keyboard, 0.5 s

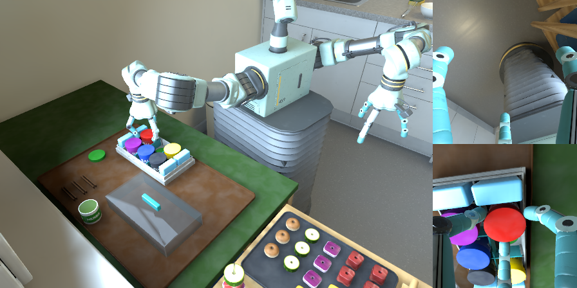R -267 704 929, 0 100 1, 98 0 21, 59, tips 0 -37 146, 34 18 146, -32 18 146. L 486 601 799, 0 100 0, -77 0 -64, 142, tips 0 82 147, 71 -41 147, -71 -41 147. Base. Camera 1547, -1 63 77, 100 2 0

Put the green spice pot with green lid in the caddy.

R> r1 z3
